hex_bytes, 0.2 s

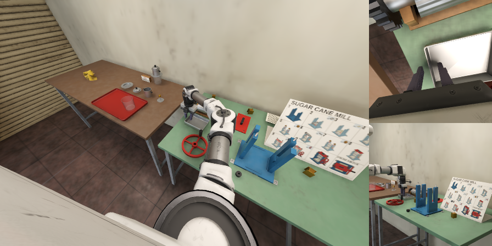R 30 646 657, 0 100 0, 82 0 -57, 36. Base. Camera 671, 0 73 68, 100 0 0

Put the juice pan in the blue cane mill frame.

7FD7FD808800800800FFF800800800
